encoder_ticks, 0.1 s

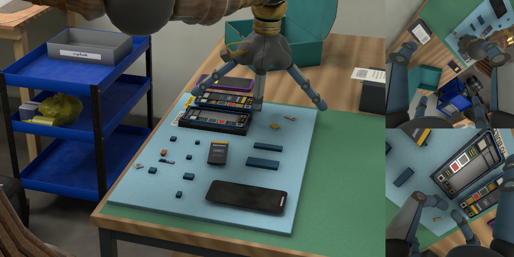R joints 0 80 -94 71 84 -84 -22, 686 172 48, -4 0 -100, -5 100 0, 13, tips 0 -17 163, 146 0 158, 0 16 163, -146 0 157. L joints -38 110 78 82 -108 -103 42, 738 285 450, 0 0 -100, 0 -100 0, 195, tips 0 110 179, 110 0 179, 0 -110 179, -110 0 179. Torso joints 338. Camera 794 -1040 629, -19 86 -47, 98 22 1
2053,2961,981,2854,3002,1092,1797,13,0,-17,163,146,0,158,0,16,163,-146,0,157,1615,3299,2941,2977,814,871,2528,195,0,110,179,110,0,179,0,-110,179,-110,0,179,338

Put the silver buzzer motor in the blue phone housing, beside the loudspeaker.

2005,2961,998,2732,3005,1101,1943,5,0,-15,161,144,0,159,0,12,160,-144,0,160,1615,3299,2941,2976,813,870,2528,195,0,110,179,110,0,179,0,-110,179,-110,0,179,338
